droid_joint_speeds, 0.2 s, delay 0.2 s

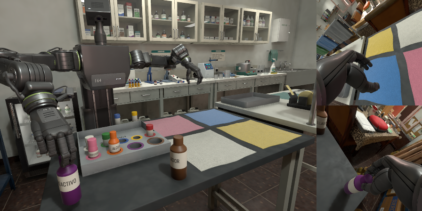R joints 88 50 -95 70 83 -46 13, 666 -328 130, 0 0 -100, 98 18 0, 17, tips 12 24 104, 20 54 105, 4 53 105, -9 35 48, -18 35 43. L joints 117 104 -105 137 64 -80 54, 380 399 212, 0 0 -100, -94 -34 0, 42, tips 12 -12 104, 20 -67 105, 5 -67 105, -9 -33 56, -18 -33 50. Torso joints 715. Base. Camera 1075 -366 327, -78 57 -23, 60 80 -4

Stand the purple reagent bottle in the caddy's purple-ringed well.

[0.11, -0.04, 0.00, 0.32, -0.23, -0.15, 0.44, 0.97, 0.000, 0.000, 0.000, 0.000, 0.000, 0.000, 0.000, 0.000, 0.000, 0.000, 0.000, 0.000, 0.000, 0.000, 0.000, 0.00, 0.00, 0.00, 0.00, 0.00, 0.00, 0.00, 0.48, 0.000, 0.000, 0.000, 0.000, 0.000, 0.000, 0.000, 0.000, 0.000, 0.000, 0.000, 0.000, 0.000, 0.000, 0.000, 0.000, 0.000, 0.000, 0.00]
